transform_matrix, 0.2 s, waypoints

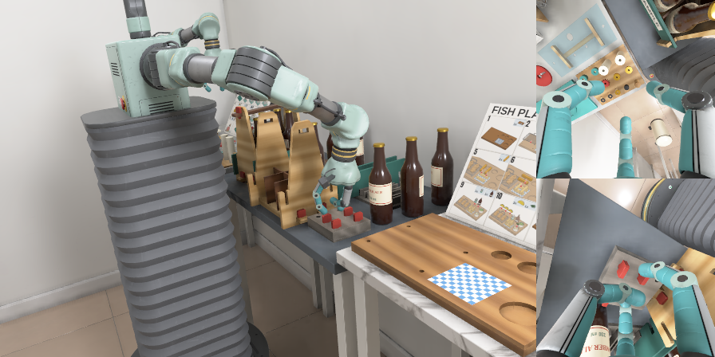R 341 -498 82, -9 20 -98, 3 98 20, 34, tips 0 17 120, 24 14 147, -25 15 147. L 348 317 348, 0 -3 -100, 0 -100 3, 63, tips 0 39 147, 34 -20 147, -34 -20 147. Base. Camera -226 -1399 538, 38 87 -31, 90 -43 -11
right matrix: -0.995 0.033 -0.090 0.341 0.014 0.980 0.200 -0.498 0.095 0.198 -0.976 0.082; gripper: 0.034; thumb: 0.000 0.017 0.120; index: 0.024 0.014 0.147; middle: -0.025 0.015 0.147
left matrix: 1.000 0.001 -0.001 0.348 0.001 -1.000 -0.026 0.317 -0.001 0.026 -1.000 0.348; gripper: 0.063; thumb: 0.000 0.039 0.147; index: 0.034 -0.020 0.147; middle: -0.034 -0.020 0.147
base: 0.000 0.000 0.000

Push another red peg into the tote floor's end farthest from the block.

right matrix: -0.995 0.031 -0.097 0.344 0.014 0.985 0.173 -0.506 0.101 0.170 -0.980 0.082; thumb: 0.000 0.017 0.121; middle: -0.025 0.014 0.147
left matrix: 1.000 0.001 0.001 0.346 0.001 -1.000 -0.026 0.318 0.001 0.026 -1.000 0.349; gripper: 0.062; thumb: 0.000 0.040 0.146; index: 0.035 -0.020 0.147; middle: -0.035 -0.020 0.147
